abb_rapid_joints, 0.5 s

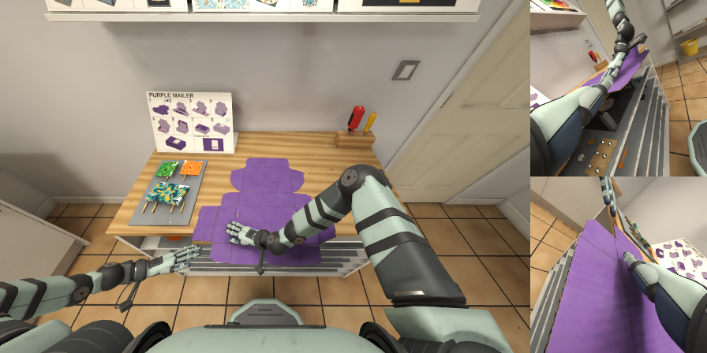R joints 92 3 33 108 -13 37 -73, 379 81 822, 10 17 -98, 52 83 20, 27, tips 46 87 63, 23 121 81, 4 131 82, -15 123 80. L joints 119 80 -9 110 -18 -34 -111, 271 277 842, -9 -49 -87, -63 70 -33, 24, tips 46 -87 62, 22 -118 84, 4 -128 86, -14 -121 82. Torso joints 791. Base. Head 0 50. Camera 129 2 1520, 64 0 -77, 0 -100 0
T_ROB_R: MoveAbsJ [91.7,2.6,33.0,107.5,-13.5,37.2,-72.6], vmax, fine, tool0;
T_ROB_R: g_MoveTo 26.7;
T_ROB_R: Set_thumb [46.2,87.0,62.5];
T_ROB_R: Set_index [22.7,121.4,80.6];
T_ROB_R: Set_middle [4.0,131.4,82.4];
T_ROB_R: Set_ring [-15.0,123.0,80.3];
T_ROB_L: MoveAbsJ [119.2,80.3,-8.6,110.0,-17.8,-34.0,-110.8], vmax, fine, tool0;
T_ROB_L: g_MoveTo 23.7;
T_ROB_L: Set_thumb [46.3,-87.0,62.4];
T_ROB_L: Set_index [21.9,-118.3,84.3];
T_ROB_L: Set_middle [3.5,-128.4,86.1];
T_ROB_L: Set_ring [-14.5,-121.2,81.7];
Set_torso [791.5];
Set_base [0.0,0.0,0.0];
Set_head [0.1,50.1];

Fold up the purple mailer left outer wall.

T_ROB_R: MoveAbsJ [90.1,2.2,32.1,105.7,-13.8,36.6,-72.9], vmax, fine, tool0;
T_ROB_R: g_MoveTo 13.4;
T_ROB_R: Set_thumb [46.3,87.0,62.5];
T_ROB_R: Set_index [22.5,119.8,81.4];
T_ROB_R: Set_middle [3.8,126.8,87.8];
T_ROB_R: Set_ring [-14.2,120.3,82.8];
T_ROB_L: MoveAbsJ [85.3,75.9,15.9,99.9,-29.0,-36.9,-106.4], vmax, fine, tool0;
T_ROB_L: Set_thumb [46.4,-87.0,62.4];
T_ROB_L: Set_index [22.4,-120.0,81.6];
T_ROB_L: Set_middle [3.6,-128.5,85.9];
T_ROB_L: Set_ring [-14.4,-121.3,81.7];
Set_base [0.2,0.0,0.0];
Set_head [0.3,50.0];
